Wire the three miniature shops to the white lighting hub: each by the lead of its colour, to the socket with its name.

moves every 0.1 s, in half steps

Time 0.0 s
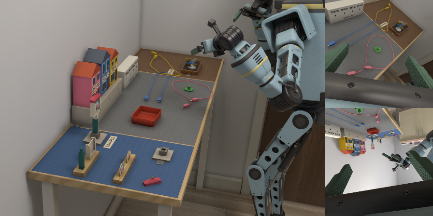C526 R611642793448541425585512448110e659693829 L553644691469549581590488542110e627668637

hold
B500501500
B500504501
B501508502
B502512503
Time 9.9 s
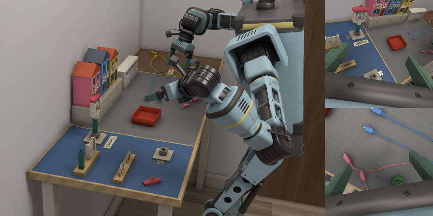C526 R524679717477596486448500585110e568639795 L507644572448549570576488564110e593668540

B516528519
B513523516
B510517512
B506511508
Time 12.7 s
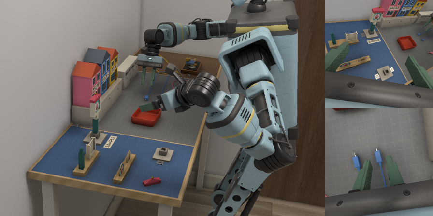C526 R496698708494590456401500515028e557650784 L504644557444549567572488569110e591668529

R501520502
R500506500
R500500500500500500500
hold
R499502498
R501514491500498500500e497500497
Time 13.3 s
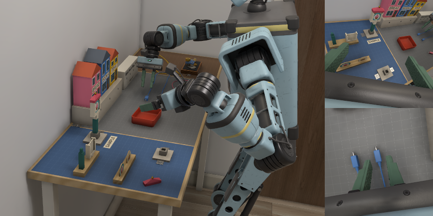C526 R496699708494590457401500514028e557651784 L504644557444549567572488569110e591668529

R502528484500496500500
R502536480
R502538480501496502500
R501534487
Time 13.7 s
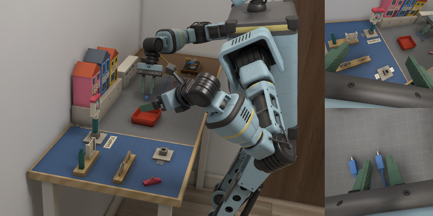C526 R497706704495590457401500512028e556654782 L504644557444549567572488569110e591668529

R501528493
R501524497
R500520500
hold
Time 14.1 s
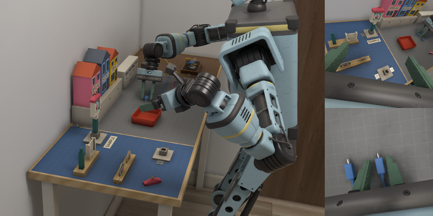C526 R497711703495590456401499511028e556656780 L504644557444549567572488569110e591668529

hold
hold
R500506500500500500472
hold
hold
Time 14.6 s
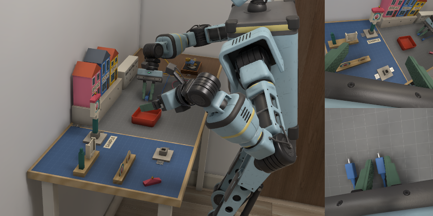C526 R498711703495590456401500511014e556656780 L504644558444549567572488569110e591668529

hold
hold
hold
R496496500
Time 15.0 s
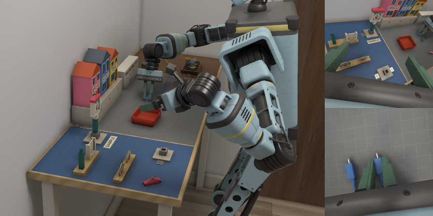C526 R497711703495590456401500511013e556656780 L504644557444549567572488569110e591668529

R493478499
R491456495500508500500
R492444490500518500500
R494446490500526500500
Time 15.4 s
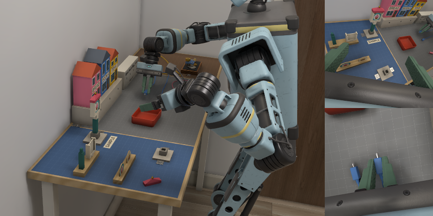C526 R495702702491590457402499520013e555653781 L504644557444549567572488569110e591668529

R492454490499532498500e495478504
R489460489497536499500e493480503
R488464487498536501500
R490466487500534500500
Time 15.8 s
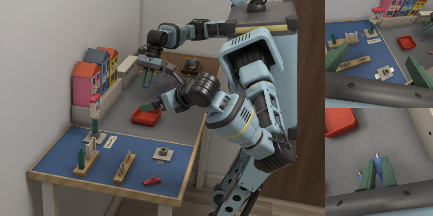C526 R493694700480590461411500545013e553650781 L504644558444549567572488569110e591668529

R488462486500534500500
R487466484499536498500
R489468483499536498500
R486468482500534500500
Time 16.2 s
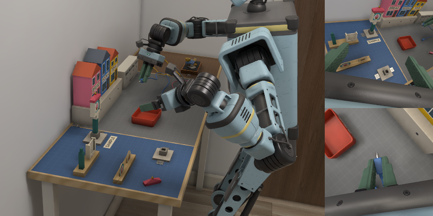C526 R490686697471590468426500567013e550647779 L504644558444549567572488569110e591668529

R485470480500534500500
R486474477499536498500
R484474476500536500500
R481476475500534500500
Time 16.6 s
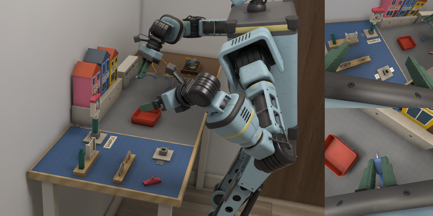C526 R487680692463590477446500584013e544645773 L504644558444549567572488569110e591668529

R482480473500534500500
R480484473500536500500e470486458
R480488472500536500500e471486456
R480490472500536500500e471490451
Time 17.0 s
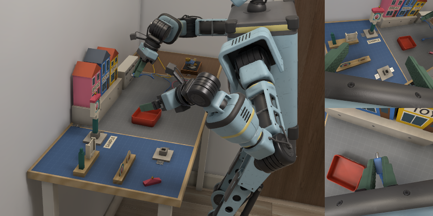C526 R483677686458590487470500595013e537642763 L504644558444549567572488569110e591668529

R478494472500534500500e475494450
R478498472498534501500e476496447
R476502473498536501500
R477510475500536500500
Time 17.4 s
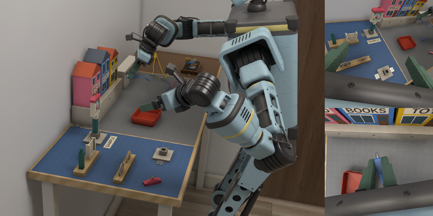C526 R477677680456590498497500600013e532641752 L504644558444549567572488569110e591668529

R475512476500534500500
R472520479500532500500
R470528484500528500500
R471532488500520500500
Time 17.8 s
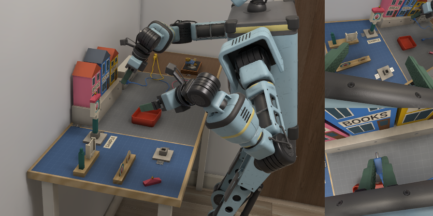C526 R471682676457590509519500598013e529643741 L504644557444549567572488569110e591668529

R476528495
R485520500
hold
hold
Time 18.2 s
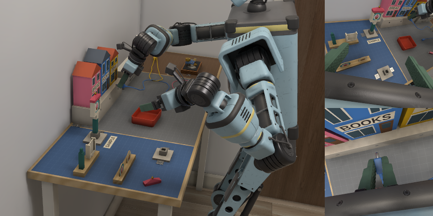C526 R469685675457590509521500598013e529644738 L504644558444549567572488569110e591668529

R500500500
R500500500500502500500
hold
hold
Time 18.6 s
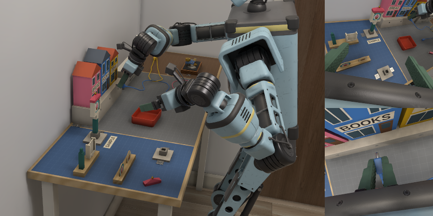C526 R469685675457590510522500598013e529644737 L504644557444549567572488569110e591668529

hold
hold
hold
R498520496
R498542494
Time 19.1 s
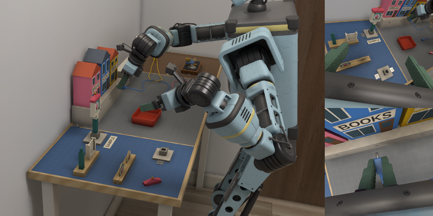C526 R468688675457590510522500598013e529645737 L504644557444549567572488569110e591668529

R498560494500498500500e505524496
R498562494e507524495
R498556494e506524493
R498538496
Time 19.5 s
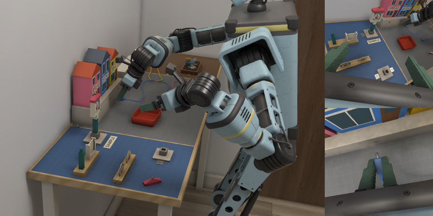C526 R468700674457590509521500598013e530650736 L504644558444549567572488569110e591668529

R501520497
R500504500
R500500500
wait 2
R496498502
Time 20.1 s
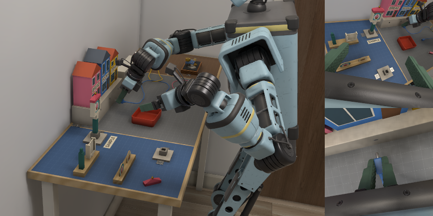C526 R468702673457590509521500598013e531652735 L504644557444549567572488569110e591668529

R492498506
R488496507501502502500
R486498508
R484498504500500500500
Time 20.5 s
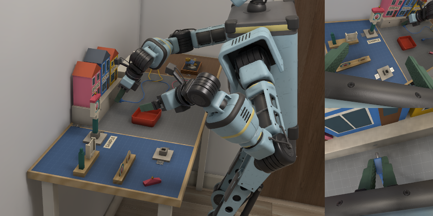C526 R466701675457590510522500598013e530651735 L504644558444549567572488569110e591668529

R484500504
R486500503
R484500504
R478498505501500502500
